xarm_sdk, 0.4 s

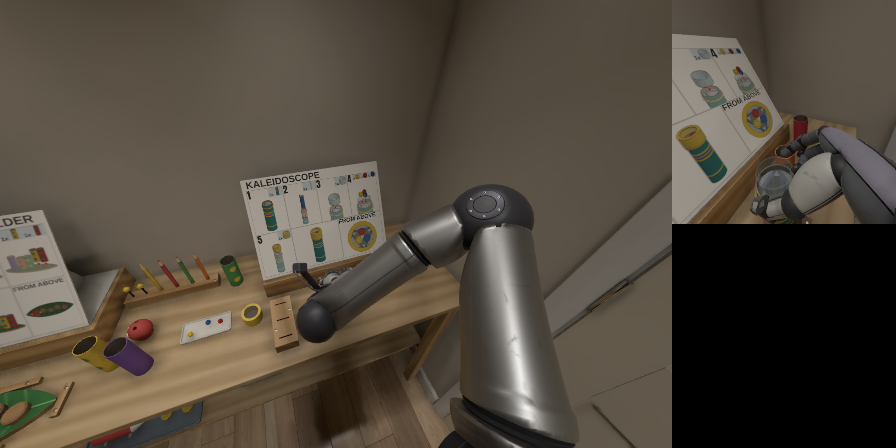R 474 -139 174, 77 9 -63, 11 -99 -1, 37, tips 13 5 104, 13 73 106, 5 37 61, -9 34 55. Base. Head -19 39. Camera 132 -29 638, 73 -25 -64, -32 -95 0
arm.set_servo_cartesian([473.6, -139.4, 174.4, -179.4, -50.7, 5.8])
arm.set_gripper_position(389)
arm.move_thumb(12.7, 5.3, 104.4)
arm.move_index(12.6, 72.9, 105.6)
arm.move_middle(5.2, 36.6, 61.4)
arm.move_ring(-8.7, 33.8, 54.7)
base.move(0.0, 0.0, 0.0)
head.move(-18.8, 39.4)

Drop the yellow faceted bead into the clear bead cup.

arm.set_servo_cartesian([472.9, -140.2, 220.0, -179.4, -50.7, 5.7])
arm.set_gripper_position(391)
arm.move_thumb(12.7, 5.0, 104.4)
arm.move_index(12.7, 73.1, 105.6)
arm.move_middle(5.2, 37.0, 62.2)
arm.move_ring(-8.7, 33.8, 54.9)
base.move(0.1, 0.0, 0.0)
